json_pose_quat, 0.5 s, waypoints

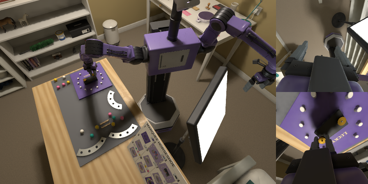R -79 -588 83, 0 0 -100, -26 -97 0, 25. L 439 390 307, 0 0 -100, 0 -100 0, 94. Base. Camera 834 -356 1060, -56 8 -83, 19 98 -3
{"right": {"position": [-0.079, -0.588, 0.083], "rotation": [0.001, 0.991, -0.131, 0.001], "gripper": 0.025}, "left": {"position": [0.439, 0.390, 0.307], "rotation": [0.000, 1.000, 0.000, 0.000], "gripper": 0.094}, "base": [0.000, 0.000, 0.000]}

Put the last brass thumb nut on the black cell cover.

{"right": {"position": [-0.079, -0.587, 0.079], "rotation": [0.002, 0.990, -0.138, 0.002], "gripper": 0.000}, "left": {"position": [0.438, 0.390, 0.306]}, "base": [0.000, 0.000, -0.001]}
